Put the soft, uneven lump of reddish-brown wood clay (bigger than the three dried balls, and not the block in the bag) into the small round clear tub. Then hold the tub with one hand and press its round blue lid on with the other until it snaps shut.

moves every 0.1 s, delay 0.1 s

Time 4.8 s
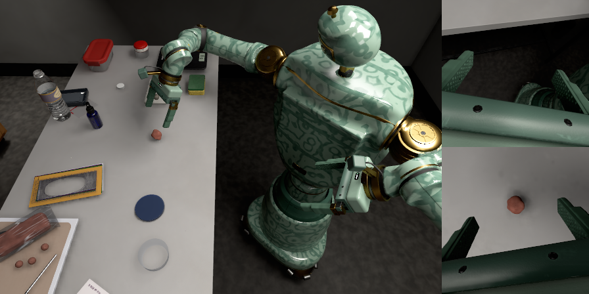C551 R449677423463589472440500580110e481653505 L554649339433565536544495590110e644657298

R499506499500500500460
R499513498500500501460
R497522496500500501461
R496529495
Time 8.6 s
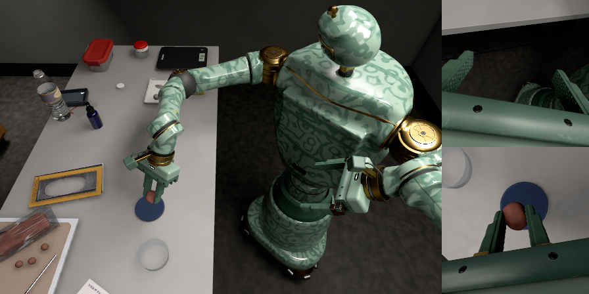C551 R456684344475590464417500556028e471654434 L554649339433565536544495590110e644657298

R506501449499495500500
R507501450500495500500
R506501454500495500500
R505501460499496500500
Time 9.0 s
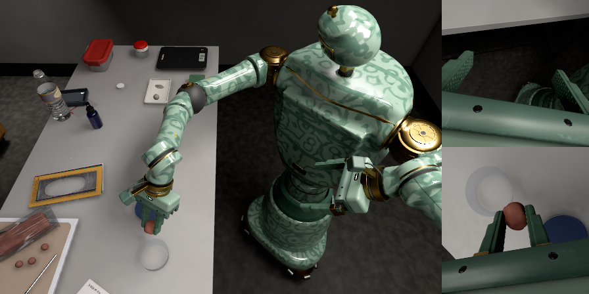C551 R458684325478590463413499550028e479652418 L554649339433565536544495590110e644657298

R504501471499497500500
R502501481499498500500
R500501490
hold
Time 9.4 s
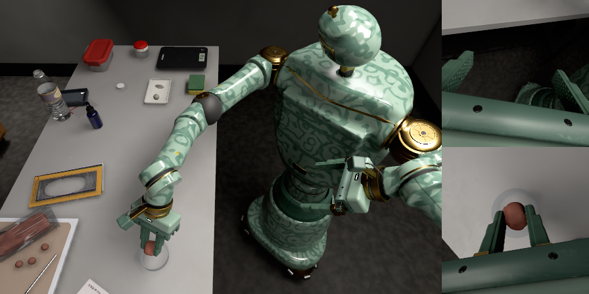C551 R460685313480590462411500546028e492648402 L554649339433565536544495590110e644657298

hold
hold
hold
R501505500
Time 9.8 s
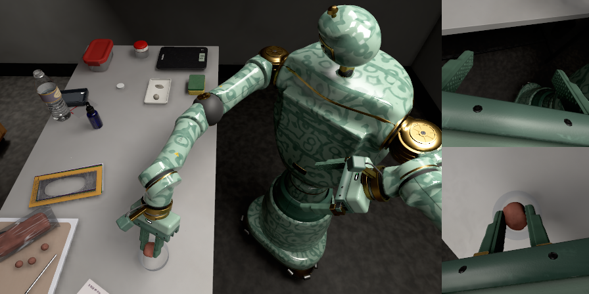C551 R460685313480590461411500546028e492648402 L554649339433565536544495590110e644657298

R501511500499499500500
R500517500
R500521501
R501519500
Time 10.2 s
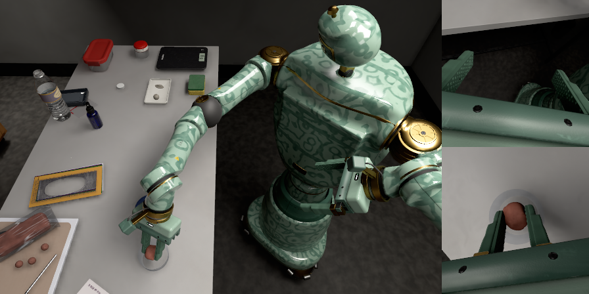C551 R460690313480590461411500545028e491651403 L554649339433565536544495590110e644657298

R500514500
R501507501
R501502501
hold
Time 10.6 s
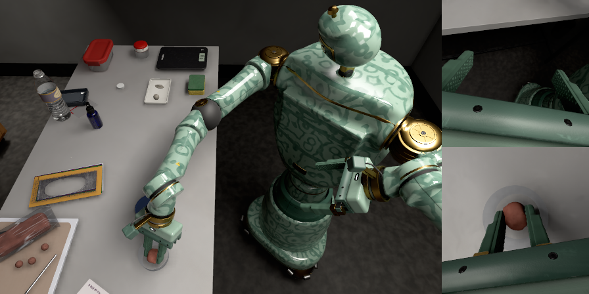C551 R460695313480590460411500545028e491655404 L554649339433565536544495590110e644657298

hold
R500500500500500500509 L500500501500500500486
L500499501
hold
hold
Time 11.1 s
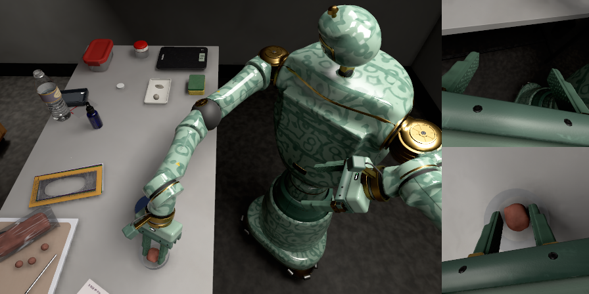C551 R460695313480590460411500545037e491655404 L554649339433565536544495590096e644657298

R500499501 L499500500
R501493501500499500500 L494502498500499501500
R501484503499497500500 L487505495500498502500
R501473508498495501500 L478509492500497503500
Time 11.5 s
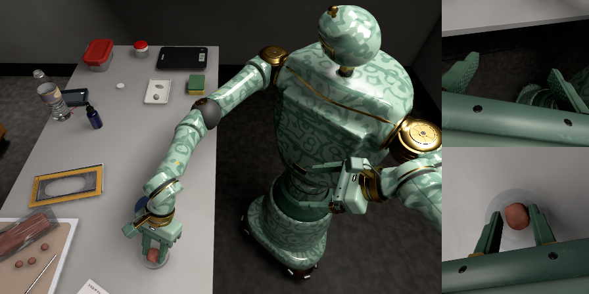C551 R460694313481590460410500544037e491654404 L552650338432565535543496590096e643657297

R499468515497493501500 L469511488500495504500
R494475528496492501500 L462514485500494504500
R489486542496491501500e466511550 L457516483501494505500
R486494550496491501500 L455517483501493506500
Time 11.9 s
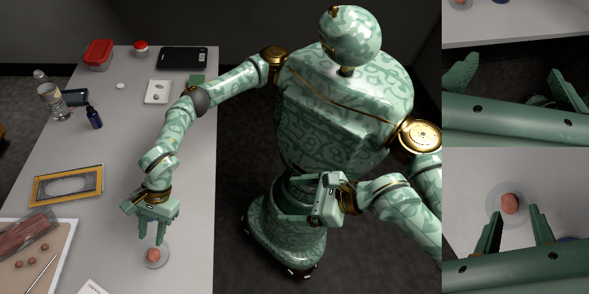C551 R459683322483587454406500534037e482652414 L538656332427561531537497593096e637661297

R486497550496491501500 L455517482500493506500
R488498545497492501500 L455516481500493506500
R489499540497493501500 L455517481501492505500
R492500530498494501500 L456518482501492505500
